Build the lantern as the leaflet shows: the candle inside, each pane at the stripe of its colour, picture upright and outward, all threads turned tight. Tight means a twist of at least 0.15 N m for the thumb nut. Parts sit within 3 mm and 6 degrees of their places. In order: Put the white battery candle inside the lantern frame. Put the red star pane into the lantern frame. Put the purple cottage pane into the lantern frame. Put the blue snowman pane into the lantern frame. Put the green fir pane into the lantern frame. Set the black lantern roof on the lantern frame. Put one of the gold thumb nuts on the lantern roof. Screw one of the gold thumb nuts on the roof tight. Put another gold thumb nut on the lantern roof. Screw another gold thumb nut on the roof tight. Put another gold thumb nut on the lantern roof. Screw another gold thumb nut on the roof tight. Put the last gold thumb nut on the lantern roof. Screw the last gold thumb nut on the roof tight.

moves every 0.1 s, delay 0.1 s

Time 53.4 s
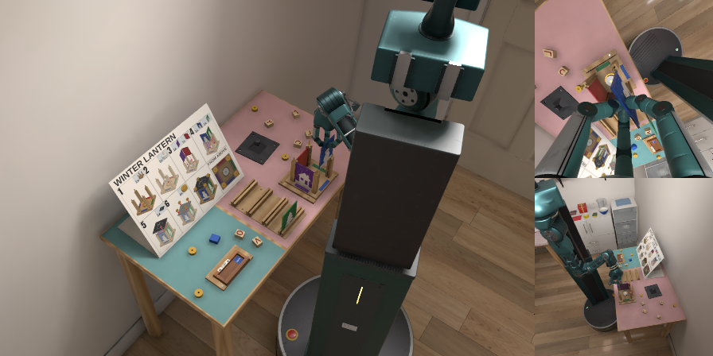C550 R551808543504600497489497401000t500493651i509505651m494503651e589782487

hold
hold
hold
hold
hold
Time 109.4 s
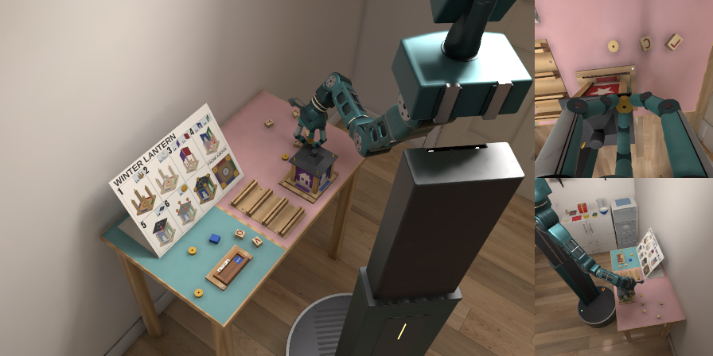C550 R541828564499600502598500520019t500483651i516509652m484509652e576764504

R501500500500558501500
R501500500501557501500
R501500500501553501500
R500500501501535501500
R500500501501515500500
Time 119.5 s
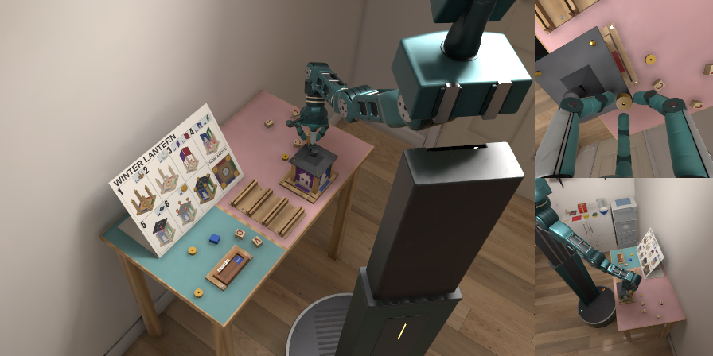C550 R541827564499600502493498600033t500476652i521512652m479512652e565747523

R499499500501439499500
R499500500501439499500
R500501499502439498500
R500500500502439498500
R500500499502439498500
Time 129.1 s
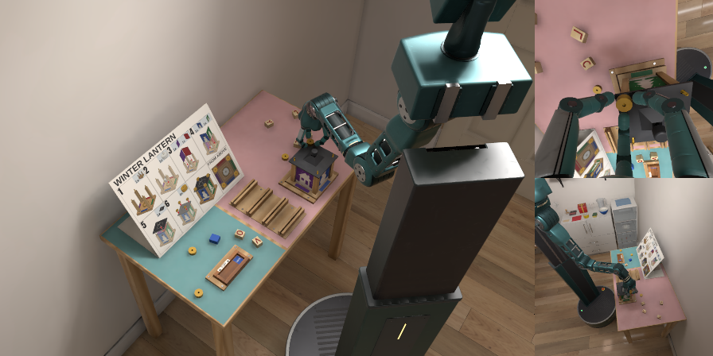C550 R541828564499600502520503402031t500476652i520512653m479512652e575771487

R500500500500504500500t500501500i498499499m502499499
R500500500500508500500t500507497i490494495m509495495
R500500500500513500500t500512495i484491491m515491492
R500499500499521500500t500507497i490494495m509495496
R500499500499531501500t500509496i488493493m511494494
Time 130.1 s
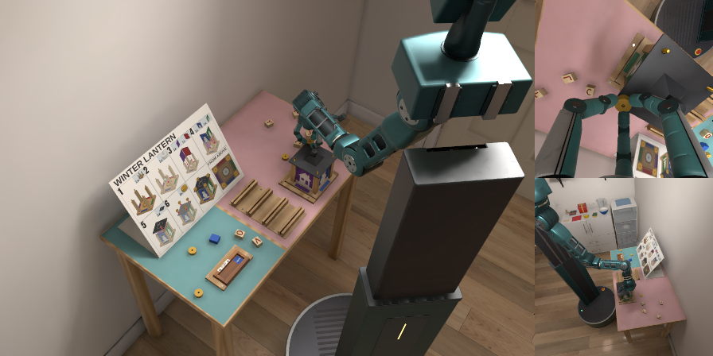C550 R541828564498600501437500422019t500481651i515509652m485509651e567766494

R500499500499558500500
R500499500499559501500
R500499500499559501500
R500499500499558501500
R501499500499558501500
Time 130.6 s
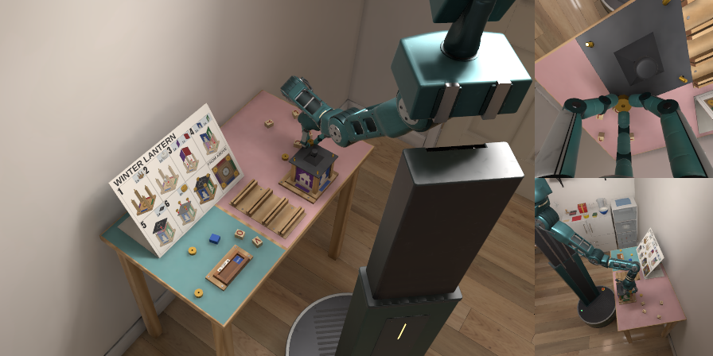C550 R541828564499600503401498515019t500481651i515508651m485509651e558754511

R501499500499559502500
R501499500499559502500
R501499499499558501500
R501499499499558501500
R501500500499559502500
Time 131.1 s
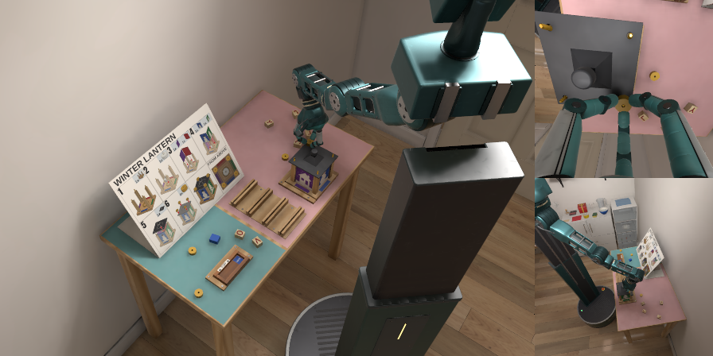C550 R541828564499600503462497592019t500481651i515509651m485509651e559742525

R501500500499559502500
R501500500500558502500
R500500499500558502500
R500500499500558502500
R500500499500559502500
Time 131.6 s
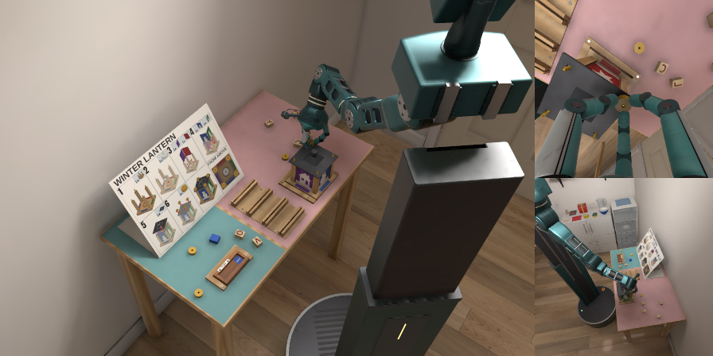C550 R541828564500600502560499580019t500481651i515509652m485509651e571754516

R500500499501559502500
R500500499501559501500
R500500499501559501500
R500500499501559501500
R500500499501557501500
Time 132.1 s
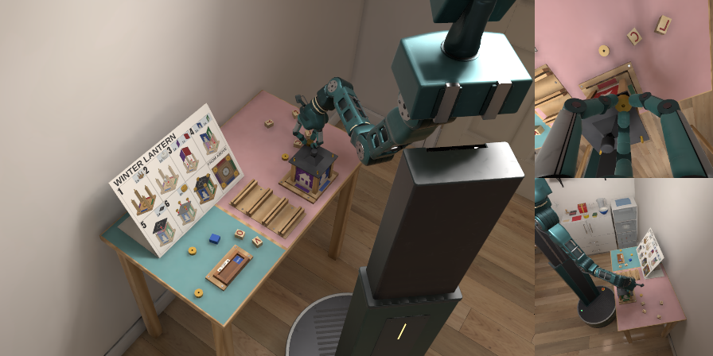C550 R541828564499600501599501489019t500481651i515509652m485509651e577767499

R500500500501555501500
R500499500501544501500
R500499500502524500500
hold
Rt500511495i484491491m514492492
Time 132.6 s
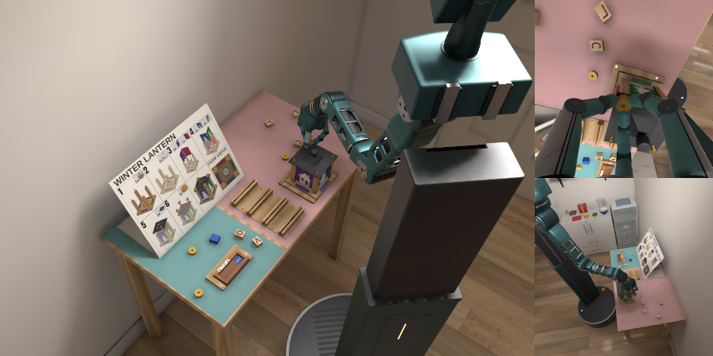C550 R541828564498600501562502421019t500481651i515509651m485509651e577771488

R500499501501500500500t500510496i485492492m513492493
Rt500506498i492495496m508495496
R500498500500498500500t500501500i499499500m501499500
R500498500500491499500t500499500i501500500m499500500
R500498500500481499500t500499499i501501499
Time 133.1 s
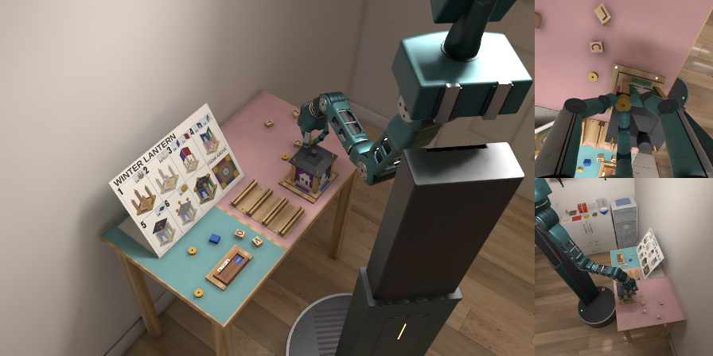C550 R541828564499600502563502422021t500480652i516509652m484509652e577771488

R501498500500468499500t500498499i501501499m499501499
R501497500500454499500i501501499m499501499
R500497500500445499500t500498500
R500499501501441500500t500499500i502501500m498501500
R500500501500439500500t500499501i503502501m497502501
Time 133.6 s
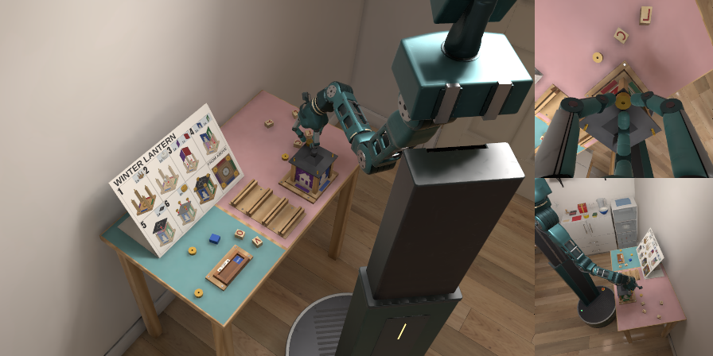C550 R541827564500600502596501472025t500478651i518510651m483510651e578768495

R500500501500439499500t500499501
R499499501500440499500t500499501
R500500500500440498500i502501500m498501501
R500499500500440498500t500499500i501501500
R499500500500439498500
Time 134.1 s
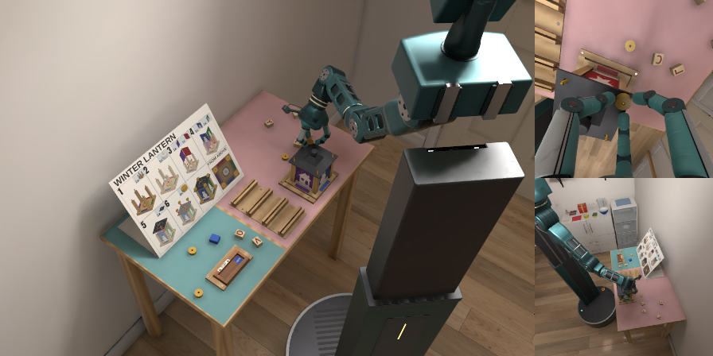C550 R541827564499600503571499571031t500476652i521512652m480512652e573757513

R499500500500439499500
R499501499500440498500
R500502499501440498500
R500502500501440498500
R500502499500450499500
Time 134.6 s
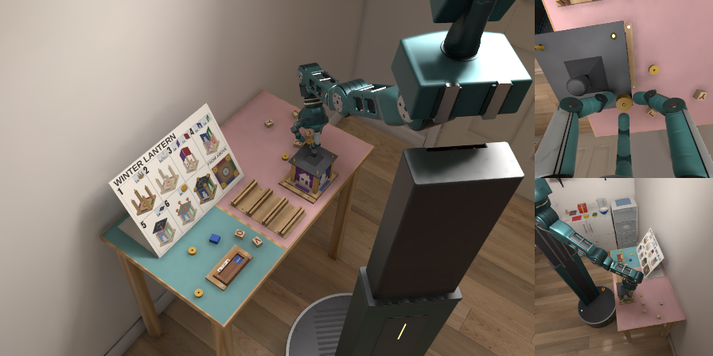C550 R541828564499600502462497593033t500475652i521512652m479512652e561743524

R499500500500472499500
hold
R500500501
hold
hold
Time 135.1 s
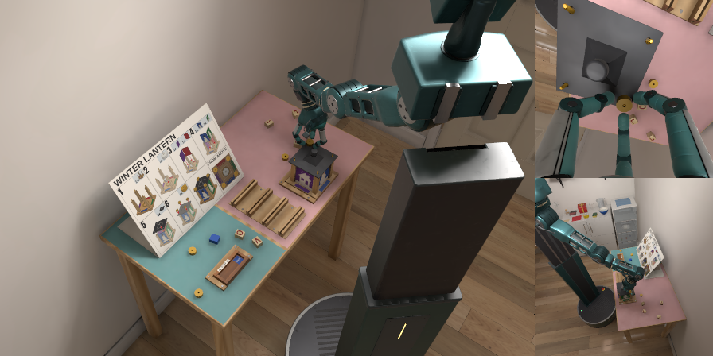C550 R541828564499600502433498574033t500475652i521512652m479512652e557743523

R500500500501501500500t500502500i499499500m502499500
R500500500501502500500t500505500i496498500m504498500
R500500499501503500500
R500500500500505500500t500504500i496498500m504498500
R500500500500510500500t500503499i496498498m505497498
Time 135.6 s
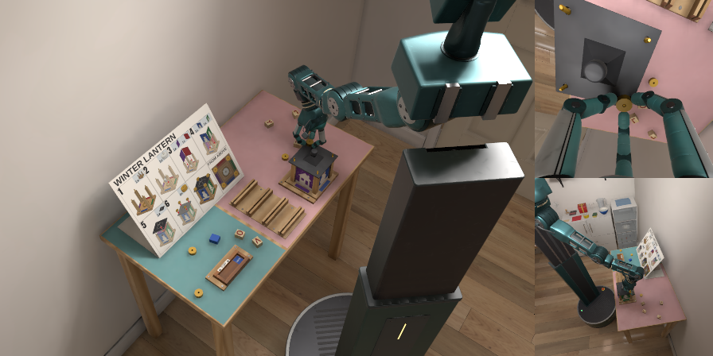C550 R541828564499600503435497576025t500480652i518511652m482511652e557744522

R500499501500516501500t500510495i487492493m514492492
R500500500500525501500t500512494i485491492m516491491
R500500500499535501500
R500499500499545501500t500514493i482489489m519489489
R500499500500552502500t500516492i480489488m521488487
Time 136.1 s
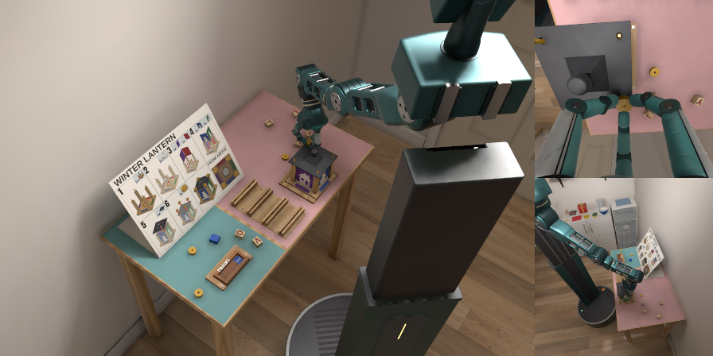C550 R541828564499600503473497596020t500482651i516509651m484509651e560742525

R501500500500555502500t500518491i478487486m523487485
R501500500499556502500
R501500500499556502500m522487486
R501500500500556502500t500517492i479488487
R501500499500556502500t500516492m521488487
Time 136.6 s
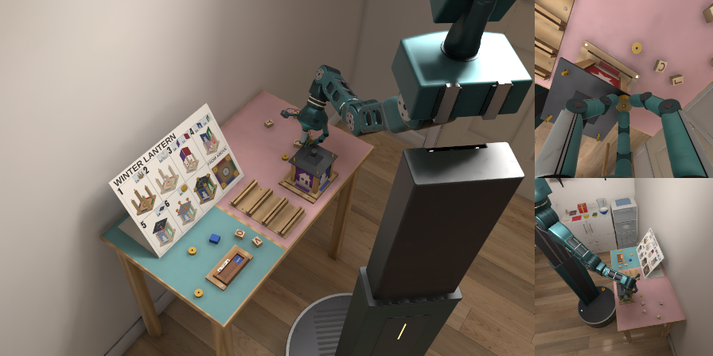C550 R541828564499600503564498577019t500483651i515509651m485509651e570754517

R501500499500556502500i480488488
R500500499499556502500t500515492i481489488m520488488
R500500499499556502500i482489489m519489489
R500500499500556501500t500514493
R500500499500556501500i483490490m518489490
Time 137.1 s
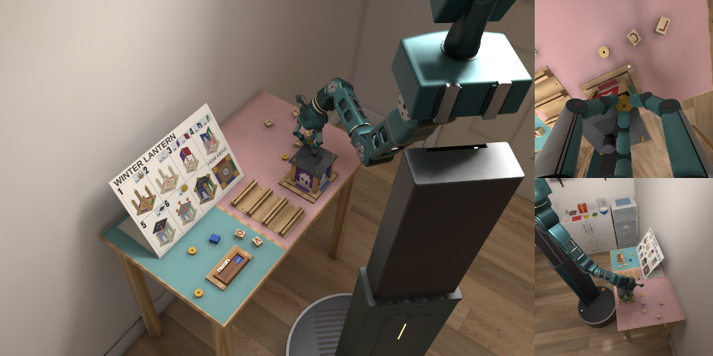C550 R541828564499600502599501489019t500482651i516509651m485509651e577766500

R500500499500555501500
R500500500501552501500
R500500500501535500500
R499500500501515500500
Rt500513493i484490491m517490490
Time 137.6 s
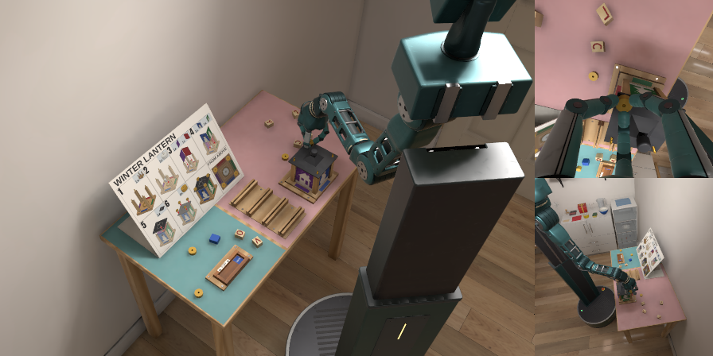C550 R541828564498600502561503421019t500482651i516509651m484509651e577771488

hold
Rt500510495i487492493m513492493
R500500500500499499500t500504499i495497498m505497498
R500499500500496499500t500499500i501500500m499500500
R500498500500487500500t500499500
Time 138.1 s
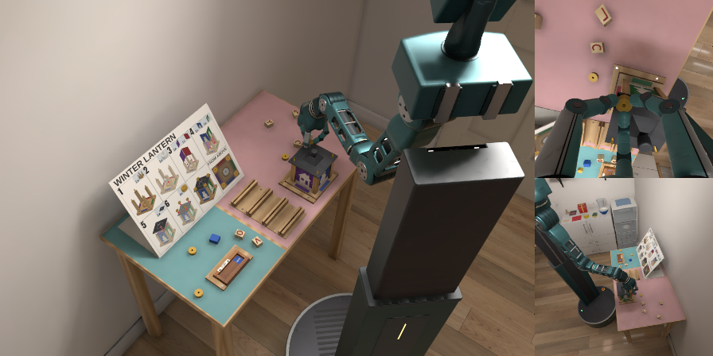C550 R541828564499600502562503422021t500481652i516509651m484509652e577771488

R500498500500476500500t500499500i501501500m499501500
R501498500500463499500t500498500i501501500m498501500
R501499500500453498500
R500500500500447499500t500498499i501500499
R500500501499445499500m499501500
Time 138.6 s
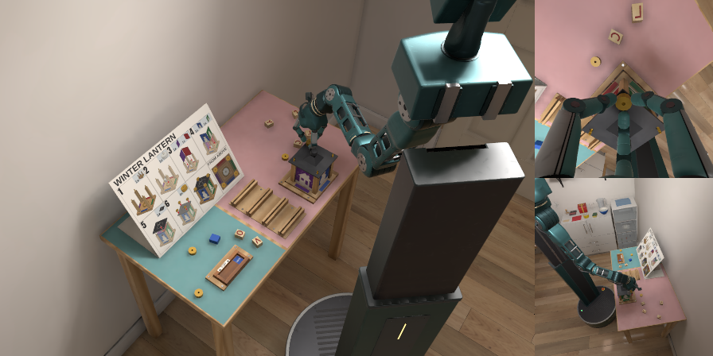C550 R541828564500600502595501469026t500479652i518511652m482511652e578769493

R500501501499445499500t500499500i501501500m498501500
R499502501499445499500t500499501
R500502501499446499500t500499501i502501501
R500501501499448499500t500499501
R500500500499465500500t500499500
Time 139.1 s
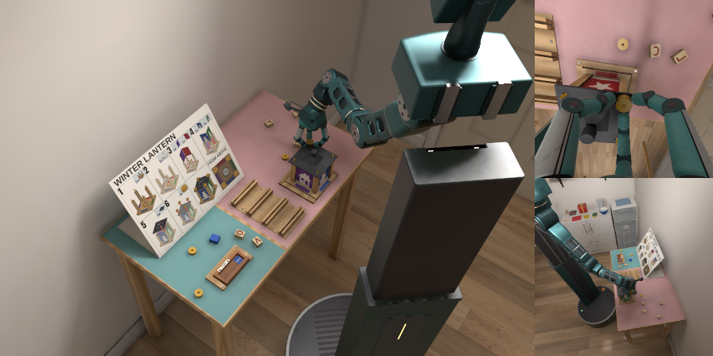C550 R541828564500600501585499553029t500477652i519511651m480512652e574760510

R499500500499485500500t500499500
hold
hold
R501499500500502500500t500502500i499500500m501499500
R500499500500503500500t500504500i497498500m503498500
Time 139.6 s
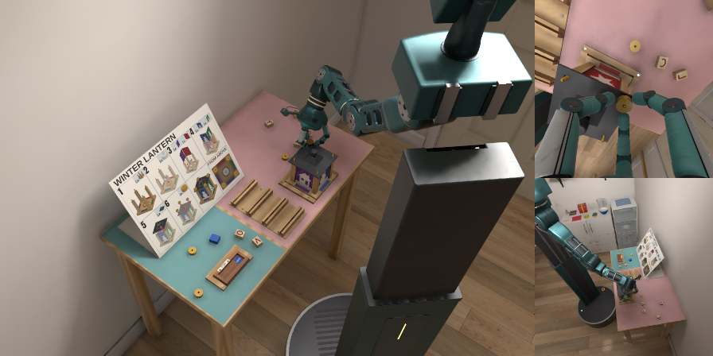C550 R541829564500600500564500576031t500476652i520512652m480512652e571754517

R500500500500504500500t500504500
R500500500500505500500t500504500m503498500
R501500500500509500500t500504500i497498500m503498500
R501500500500516500500t500504500m504498500
R500500500500526500500t500501500i500500501m501500500
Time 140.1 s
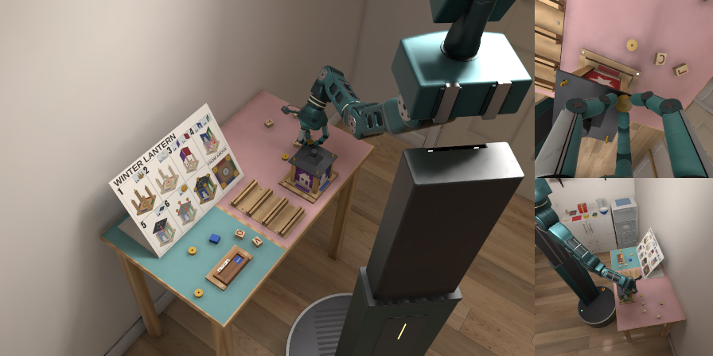C550 R541828564500600500571500571023t500481652i518510652m483510652e572756515

R500500500500534500500t500507497i492495496m508495496
R500500500500537500500t500514493i483490490m516491490
R500501500501536500500t500516492i480488488m519489489
R500500500501536500500i481489489
R500499500501536500500t500515492i480488488m519489488
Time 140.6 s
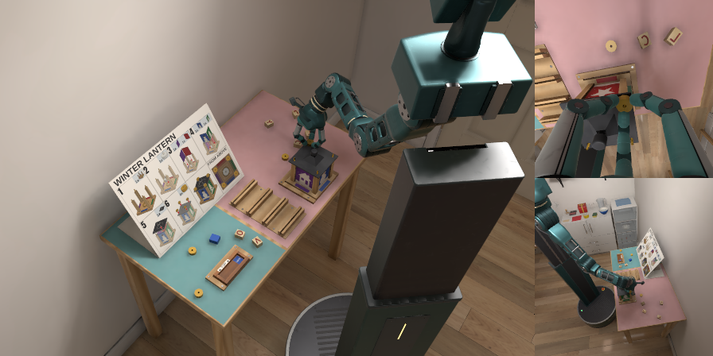C550 R541829564500600500599500517019t500483652i516509652m485509651e575763505

R500500500500537501500t500516491i479488486m520488487
R499500499500538501500i479488487
R499499499500536500500
R499499499501532500500
R500500499501528500500
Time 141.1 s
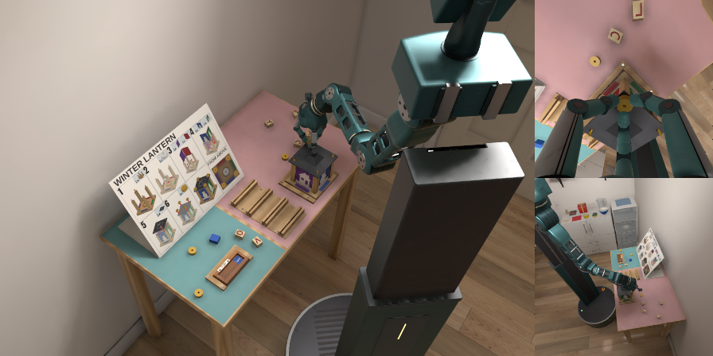C550 R541828564500600500589500455019t500483651i516509651m485509651e577768495

R500500499500525500500
R500500499500521500500
R500500499500517500500
R501500499500513500500t500513493m520489488
R501500499500510499500
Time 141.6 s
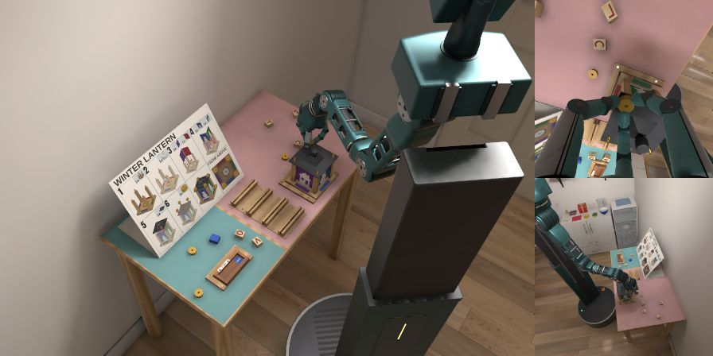C550 R541828565499600501568501426019t500485651i518510652m485509651e577770490

Ri477487486m521490488
R500500499i476486485m520490488
Rm520490489
Rm520491489
Rt500511495i482490490m515493492
Rt500504498i493496497m505498497
Rt500499500i501500500m499500500
Rt500499500i501501500m499501500
Rt500499500i502501500m499501500
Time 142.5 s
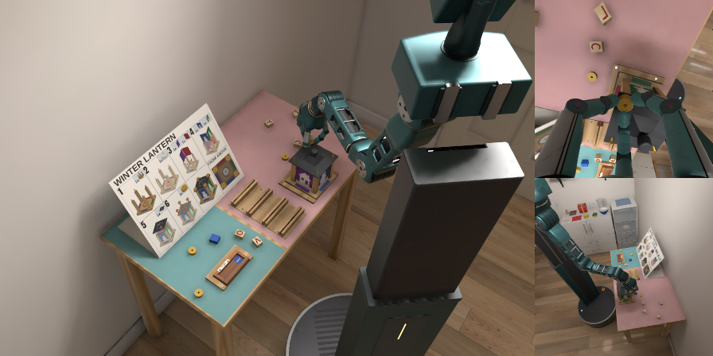C550 R541829565500600501563500422022t500482652i519511652m484509651e577770489

Rt500498500i502501500m498501500
Rt500494500i505503500m495503500
Rt500491500m493504501
hold
Rt500496501m496502501
hold
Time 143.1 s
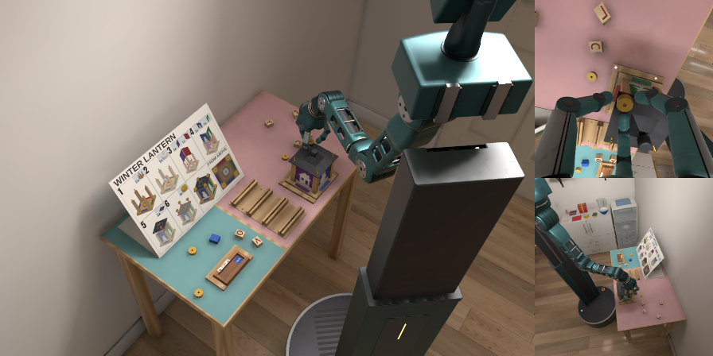C550 R541828564500600501563500422038t500472652i524514652m477513652e577770489

Rm498501500
R500499500
R500493500
R500487500
R500479500
R500475499
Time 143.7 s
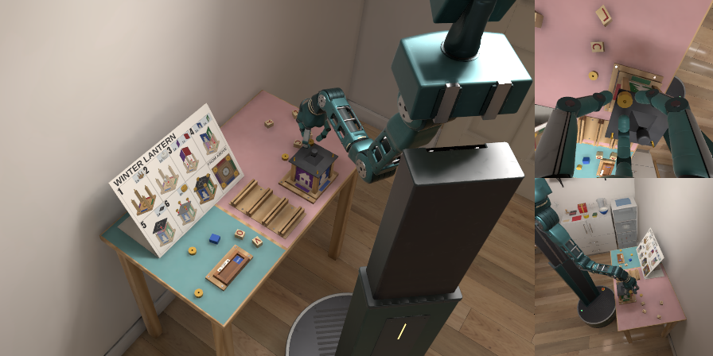C550 R541825564500600501563500422040t500472653i524514652m475514652e577770489

R500477500
R500484500499500500500
R500492500
R500497500
hold
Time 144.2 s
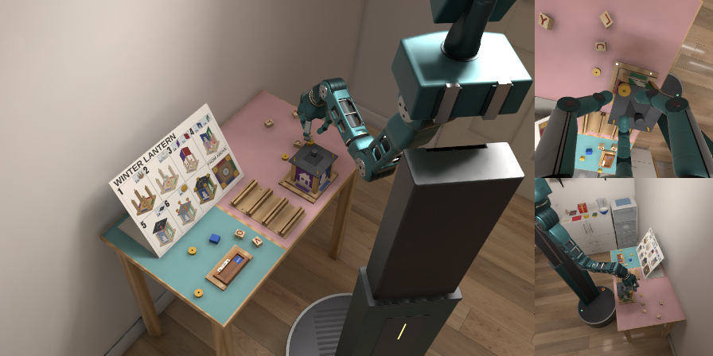C550 R541816564500600500563500422040t500472653i524514652m475514652e576770490

hold
B504500500
B517500500
B533500500
B543500500
B544500500
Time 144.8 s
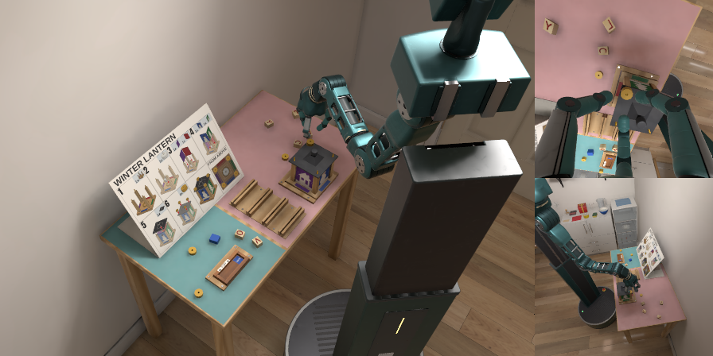C550 R540815569500600501563501422040t500472653i524514652m475514652e576770496

B534500500
B518500500
hold
hold
hold
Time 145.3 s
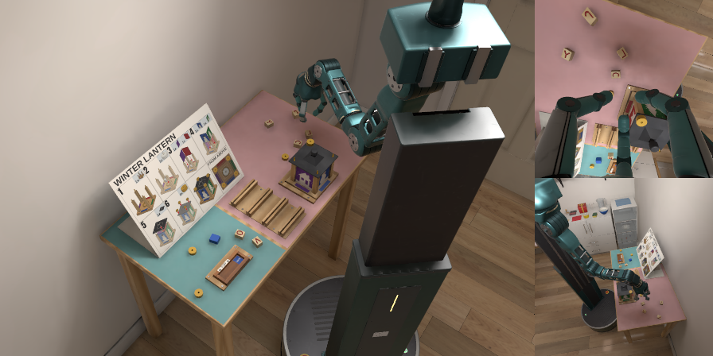C550 R538817586500600499563499422040t500472653i524514652m475514652e574770511

hold
hold
hold
hold
hold
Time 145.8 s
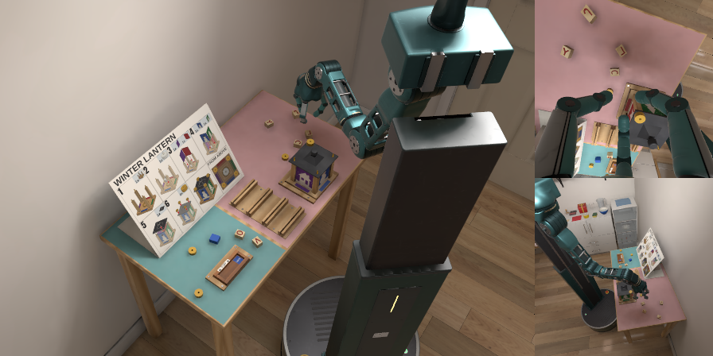C550 R539817585500600500563500422040t500472653i524514652m475514652e574770510

R500499497501495501500
R499501499502489501500
R498503501504481501500
R496504500505473501500
R496504499507465501500
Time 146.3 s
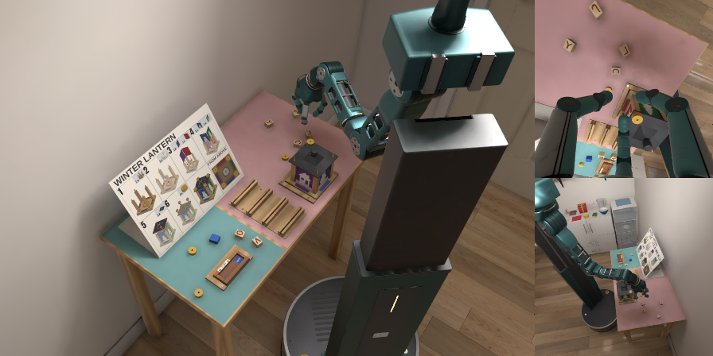C550 R538817584499600503573503432040t500472653i524514652m475514652e575770509

R496504497509458501500
R495504497511453500500
R494505498512450498500
R493505499512448496500
R494506499512448494500
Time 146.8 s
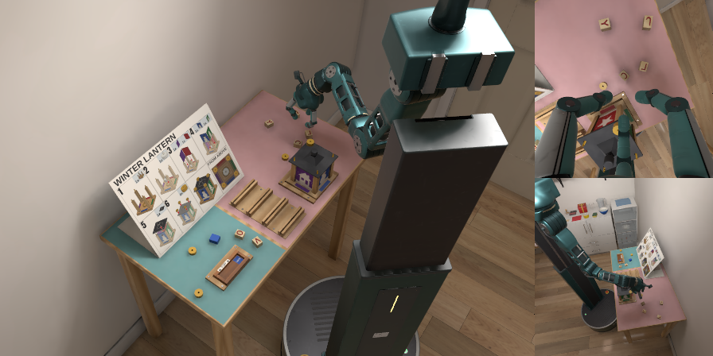C550 R535819583493598517600507501040t500472653i524514652m475514652e577770511

R494506498512449493500
R494505497512449491500
R493504498511449489500
R493505498512450488500
R493506498516451489500
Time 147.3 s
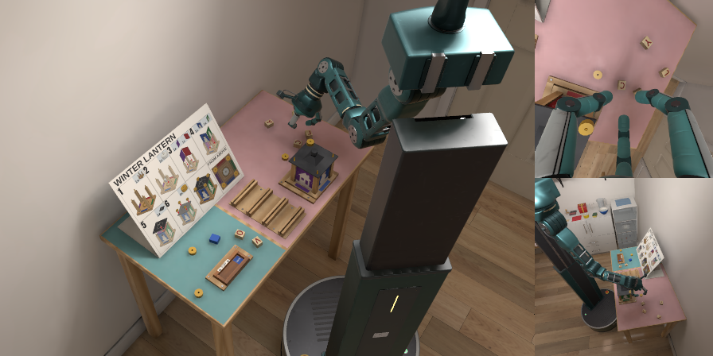C550 R532822582486595527560486579040t500472653i524514652m475514652e573766518

R493506497519452489500
R494506497519452487500
R494506497517453485500
R493507498512453482500
R492508499507453479500
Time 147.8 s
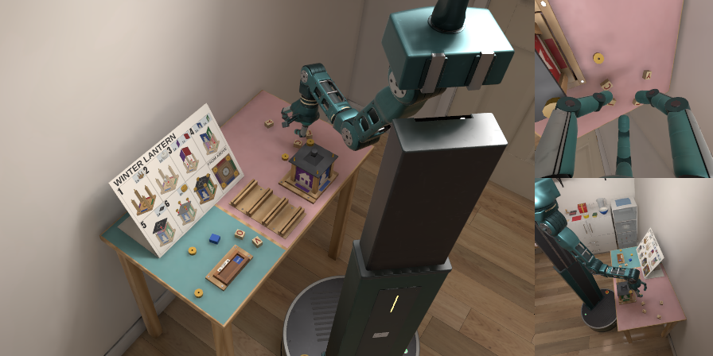C550 R529825581477589540476455586040t500472653i524514652m475514652e568767515

R492508500503452477500
R492509499501452477500
R493509499503452479500
R493510498505451482500
R494510497506450484500
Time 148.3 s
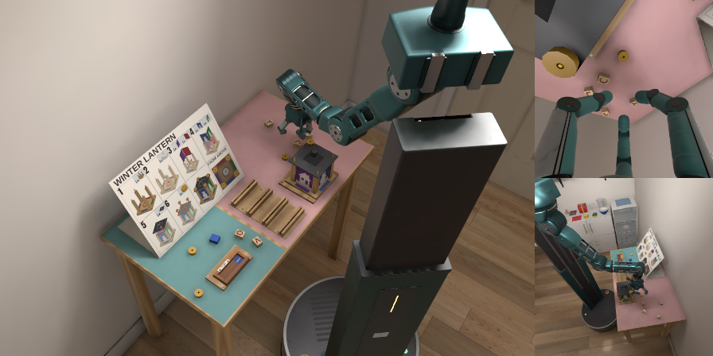C550 R525829581481594529412471538040t500472653i524514652m475514652e559763517

R494510497505449484500
R494510498504449485500
R493511499503449485500
R493511499501450486500
R493511498499449486500
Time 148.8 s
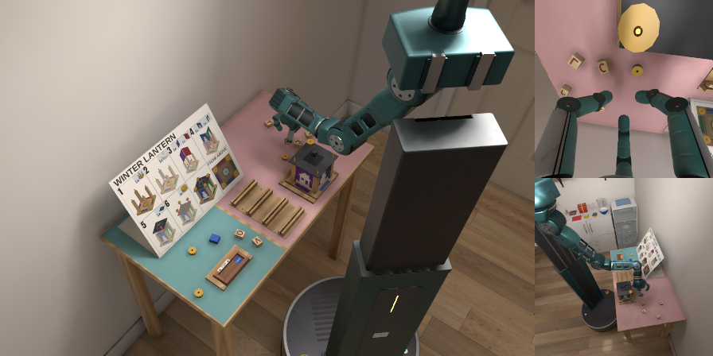C550 R522835580486597520417500444040t500472653i524514652m475514652e559766511

R493510498498448488500
R494511498497449489500
R494510499496452491500
R495511500495456492500
R495511501495463495500
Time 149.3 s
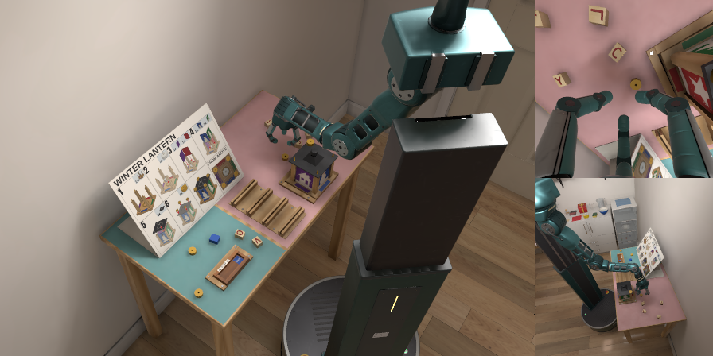C550 R518841578496600507493507400040t500472653i524514652m475514652e562768509

R496513500496472497500
R498514500498484499500
R500515499
R501510500500499500500
hold
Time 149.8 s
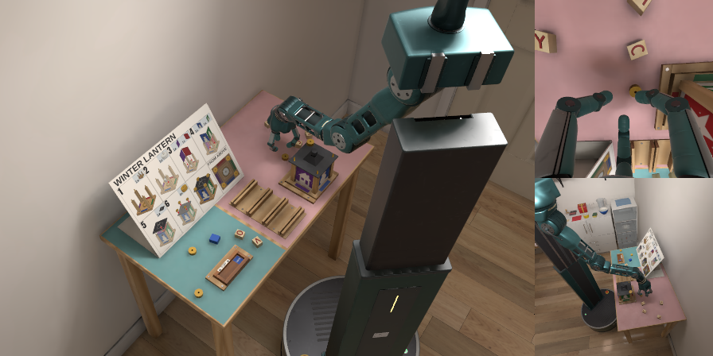C550 R517847578500600500535500406040t500472653i524514652m475514652e561766513

hold
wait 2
R504505496
R508511493
R511518490499501500500
R510520491
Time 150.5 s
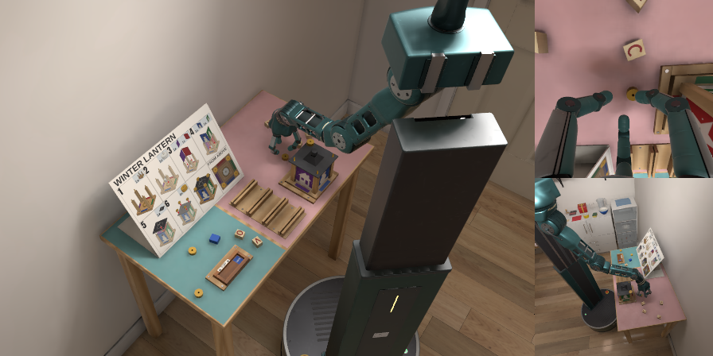C550 R518851577500600500535500406040t500472653i524514652m475514652e562766513

R507520494
R503516498
R500509500
hold
hold
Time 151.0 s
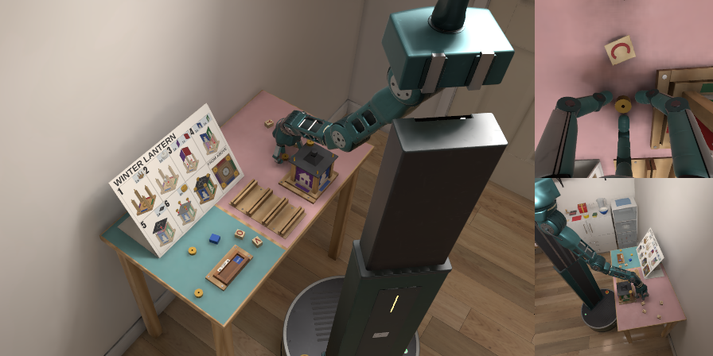C550 R521859575500600500534500406040t500472653i524514652m475514652e561765514

Rt500499500
Rt500503500i498499500m502499500
Rt500505500i496498500m504498500
hold
Rt500505500i496498500m504498500
Rt500505500i496498500m504498500
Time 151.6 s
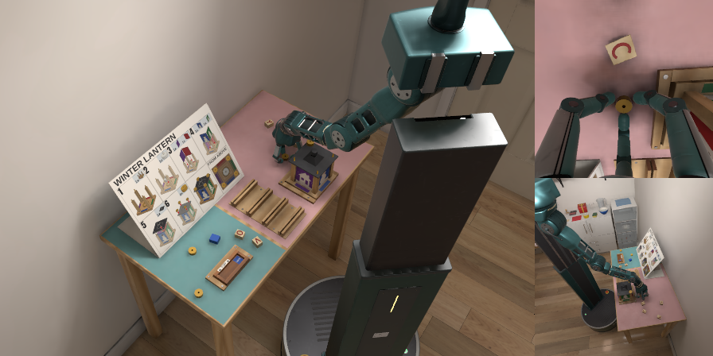C550 R521859575500600500534500406032t500476653i521512652m478512652e561765514

Rt500505500i496498500m504498500
Rt500505500i496498500m504498500
Rt500505500i496498500m504498500
Rt500501500i499500500m501500500
Rt500505498i493496497m507496497
Rt500510495i487493493m513493493
